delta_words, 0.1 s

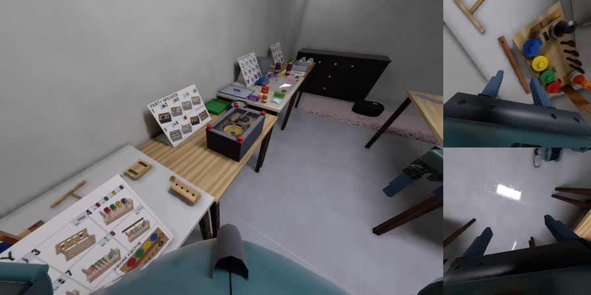R 474 323 193, 0 100 0, -100 0 4, 110. L -721 397 130, 0 100 0, 33 0 -95, 56. Base. Camera 606, 0 67 74, 100 0 0

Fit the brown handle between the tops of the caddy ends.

R down 3 L down 2 B500500500
